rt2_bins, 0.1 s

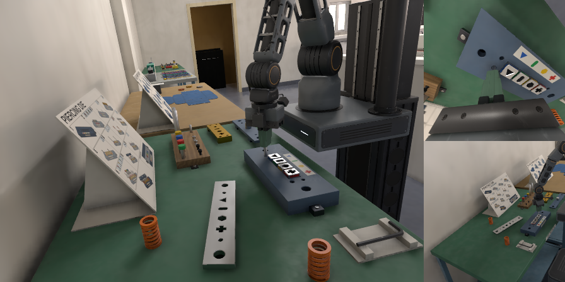R 329 172 82, 1 0 -100, -71 70 -1, 0. Base. Camera 592 870 371, -14 -93 -34, -98 19 -11

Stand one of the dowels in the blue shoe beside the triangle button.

0 132 119 134 128 127 128 195 128 128 128
